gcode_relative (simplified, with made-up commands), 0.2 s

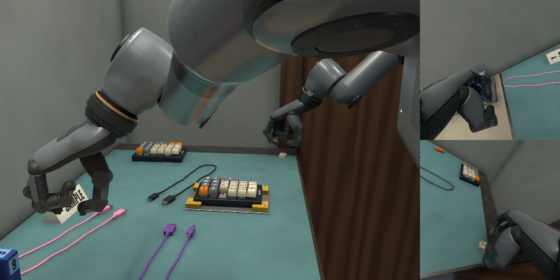R 357 -458 32, 0 1 -100, 91 -41 -1, 9, tips 18 28 107, 26 64 109, 6 43 74, -13 40 66. L 561 224 109, 1 1 -100, -90 -43 -1, 9, tips 17 -28 108, 26 -64 109, 6 -44 74, -13 -40 67. Camera 243 672 348, 26 -93 -26, -96 -27 0

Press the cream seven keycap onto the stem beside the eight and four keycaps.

T1 G91 G1 X0.0 Y0.0 Z-3.6 A0.0 B0.0 C0.0 S8.6
T2 G91 G1 X0.0 Y0.0 Z0.0 A0.0 B0.0 C0.0 S9.2
